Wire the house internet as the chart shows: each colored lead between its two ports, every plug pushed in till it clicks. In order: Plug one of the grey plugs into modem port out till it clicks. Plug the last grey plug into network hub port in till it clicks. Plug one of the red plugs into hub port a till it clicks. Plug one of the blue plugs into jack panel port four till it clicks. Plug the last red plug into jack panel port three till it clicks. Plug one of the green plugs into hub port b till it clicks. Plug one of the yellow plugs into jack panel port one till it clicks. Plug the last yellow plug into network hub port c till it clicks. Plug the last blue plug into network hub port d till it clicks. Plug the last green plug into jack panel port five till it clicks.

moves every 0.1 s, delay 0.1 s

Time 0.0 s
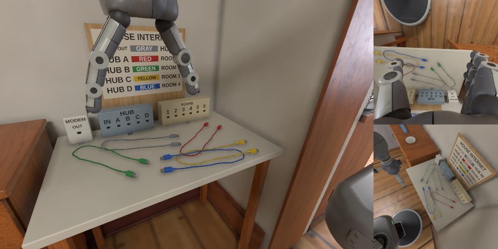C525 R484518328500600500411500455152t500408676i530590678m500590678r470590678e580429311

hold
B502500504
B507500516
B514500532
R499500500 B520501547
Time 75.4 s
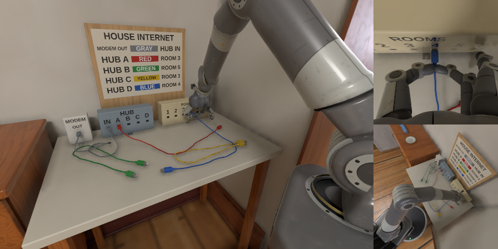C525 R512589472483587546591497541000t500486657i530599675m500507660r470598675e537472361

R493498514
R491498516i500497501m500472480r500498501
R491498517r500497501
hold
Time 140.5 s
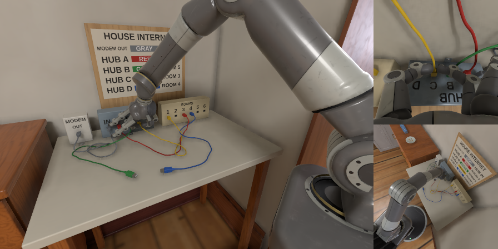C525 R446588436472586541414497449005t500483658i530624657m500512660r470625657e530474356

Rt500505500m500495500
Rt500503498i500499500m500495497r500499501
Rt500510494i500496503m500485491r500496503
Rt500513491i500493506m500479486r500493506
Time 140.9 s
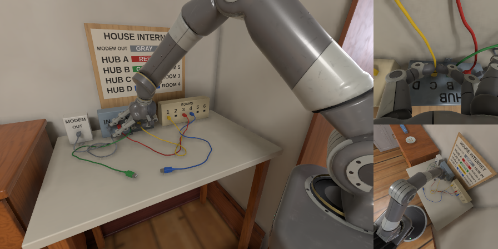C525 R446588436472586541414497449000t500486659i530624658m500509661r470625657e530474356

Rt500512492i500492506m500481488r500493506
Ri500492506r500492506
Rt500511493i500492506m500483489r500492506
R500499500t500508495i500492505m500487492r500492506
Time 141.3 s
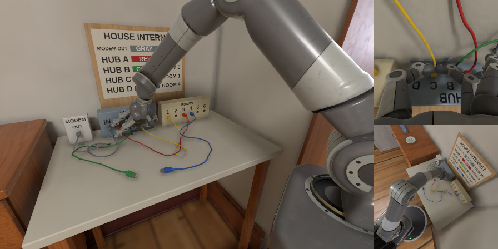C525 R446589436472587541414497449000t500486658i530615664m500508660r470616664e530474356

Rt500506497i500492505m500491495r500492505
R499500501t500504498i500493504m500494497r500498501
R498500504i500499501r500503498
R497500507i500503499r500502498
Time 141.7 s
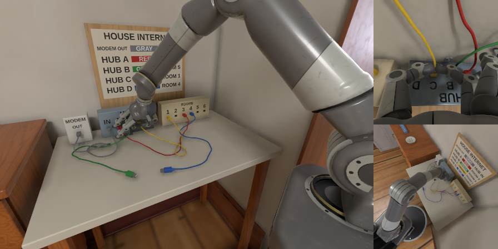C525 R446588436472587541414497449000t500486658i530606670m500508660r470607670e530474356

R497500510t500505497i500504498m500492496r500501499
R497500513i500503498r500502499
R498499515t500506497m500491495r500501499
R498499515t500506497i500502498m500490495r500501499
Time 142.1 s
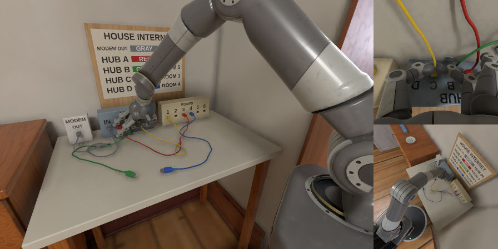C525 R445589438472587541414497449000t500486658i530609669m500509660r470612667e529476358

R498499518t500507497m500489495r500502498
R498499519t500507497m500488495r500501499
R498499519m500487495
Rt500507497m500486494r500498501
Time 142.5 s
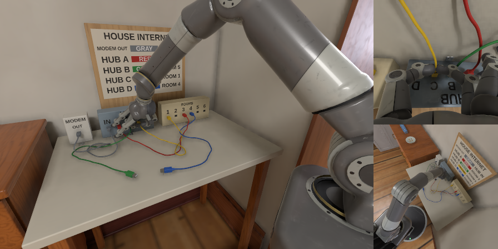C525 R445589438472587541414496448000t500487657i530611667m500510659r470612667e530476359

hold
Rt500508496i500499501m500484493r500499501
R498498515t500506497i500501500m500487494r500501500
R497497507501501500500t500498499i500506496m500498498r500506496
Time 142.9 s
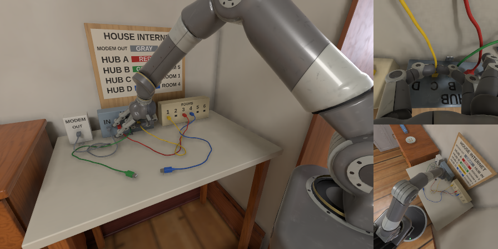C525 R445589438472587541414496448000t500487657i530611667m500510659r470611668e530476358

R498497502t500488501i500511491m500511501r500512491
R500496498500501500500t500486502i500512491m500516502r500512490
R503493495t500485503m500517502
R503490491t500491501m500510501
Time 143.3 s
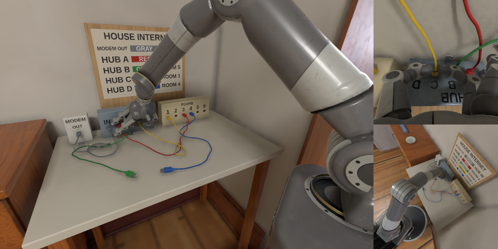C525 R446588438472586542413497450021t500477658i530622659m500521660r470622659e530474356

R504486487500498500500t500497500m500503500
R508484483500496500500m500499500
R515483477499491500500
R522484467499484501500
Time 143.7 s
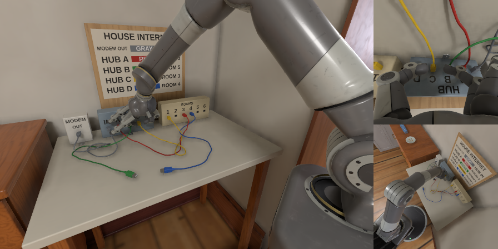C525 R448582433471586541415496447032t500472658i530625657m500527660r470624657e534470353

R526489463499482501500e541475492
R525495465499482500500e536481495
R521500468499482500500
R520501471499483500500
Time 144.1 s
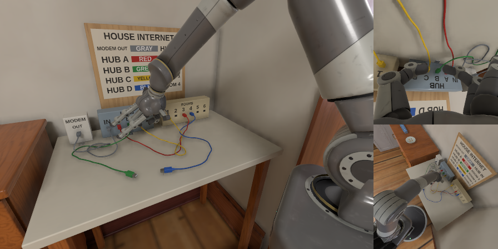C525 R459577415460586531434496425031t500472658i530625657m500526660r470624657e554458350

R519501473498485500500
R517502474498485500500
R517503474499485500500
R517502474499485501500
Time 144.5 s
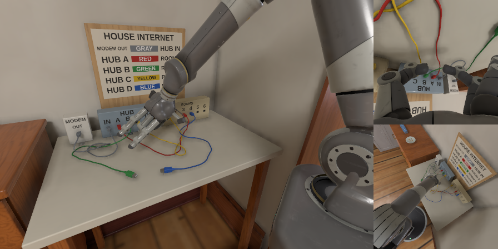C525 R467578403454586520453495412031t500472658i530625657m500526660r470624657e566455352

R517502474498485501500
R517502475498485500500
R518503473498484500500
R519504469498483500500
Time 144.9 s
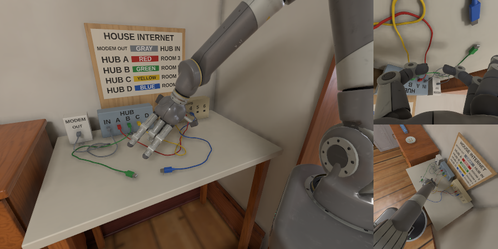C525 R475579391450586508474494404031t500472658i530625657m500526660r470624657e579455355

R521504468498482500500
R522506466498481500500
R522510465498479500500
R518515471499482500500
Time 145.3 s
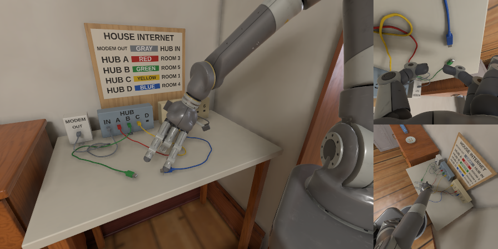C525 R484581376450586492502492400031t500472658i530625657m500526660r470624657e592458360

R511519482499488500500
R505516491498493500500
hold
R501501500
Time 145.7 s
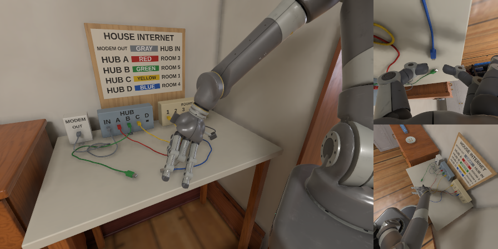C525 R488588369452586483518491402031t500472658i530625657m500526660r470624657e594462367

hold
hold
hold
hold
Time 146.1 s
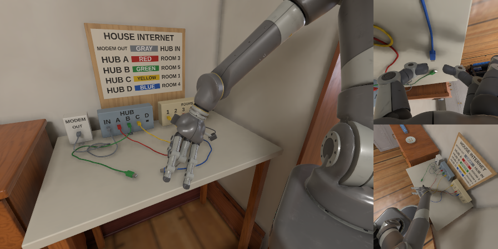C525 R489588369452586483519491402031t500472658i530625657m500526660r470624657e594462367

R499506501501497500500
R498513502501495500500
R498517502500495500500
R499518501500497500500
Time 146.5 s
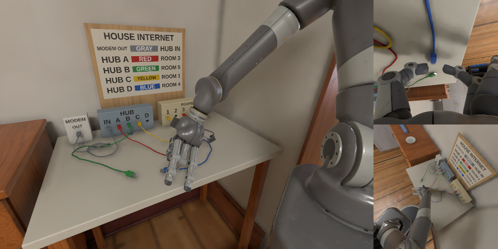C525 R488593370453586480524491403031t500472658i530625657m500526660r470624657e592466372

R499516500
R499512500
R500508500500500500500
R501505500
